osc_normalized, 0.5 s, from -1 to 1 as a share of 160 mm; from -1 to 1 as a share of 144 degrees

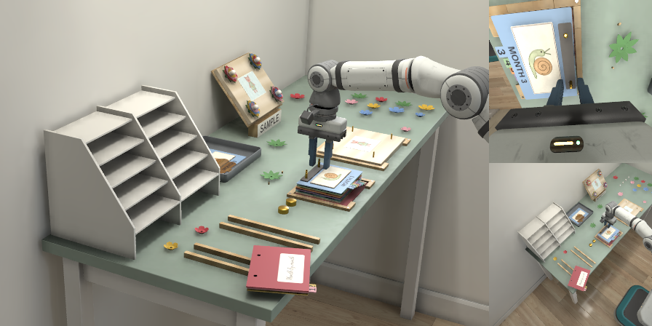R 722 -210 47, 0 0 -100, 100 -5 0, 27. Base. Camera 153 1552 823, 37 -84 -39, -91 -41 3

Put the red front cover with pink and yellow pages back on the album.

[-0.046, 0.108, 0.264, -0.006, -0.015, 0.049, 0.57, 0.000, 0.000, 0.000]
